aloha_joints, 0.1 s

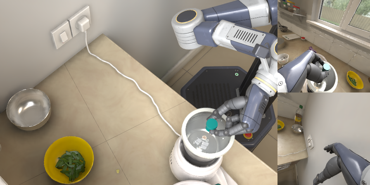R joints -65 97 35 72 -74 -108 -2, 481 52 424, 0 0 -100, 100 0 0, 96, tips 15 -12 123, 21 106 124, 4 106 125, -13 107 122, -28 104 102. L joints 7 70 70 128 -23 -97 2, 342 539 285, 79 6 -61, 5 -100 -2, 5, tips 16 -33 123, 16 -61 124, 7 -45 63, -10 -43 55, -22 -42 50. Torso joints 655. Camera 547 884 1072, -3 -48 -87, -100 3 2
[0.119, 1.219, 1.218, 2.240, -0.408, -1.701, 0.035, 0.05, 0.016, -0.033, 0.123, 0.016, -0.061, 0.124, 0.007, -0.045, 0.063, -0.010, -0.043, 0.055, -0.022, -0.042, 0.050, -1.132, 1.690, 0.603, 1.257, -1.290, -1.878, -0.041, 1.00, 0.015, -0.012, 0.123, 0.021, 0.106, 0.124, 0.004, 0.106, 0.125, -0.013, 0.107, 0.122, -0.028, 0.104, 0.102, 0.655]

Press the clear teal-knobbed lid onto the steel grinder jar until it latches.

[0.117, 1.219, 1.216, 2.236, -0.415, -1.701, 0.039, 0.07, 0.016, -0.031, 0.123, 0.016, -0.062, 0.124, 0.006, -0.045, 0.063, -0.011, -0.043, 0.055, -0.021, -0.041, 0.050, -1.130, 1.690, 0.604, 1.256, -1.290, -1.877, -0.041, 1.00, 0.015, -0.012, 0.123, 0.021, 0.106, 0.124, 0.004, 0.106, 0.125, -0.013, 0.107, 0.122, -0.028, 0.104, 0.102, 0.655]
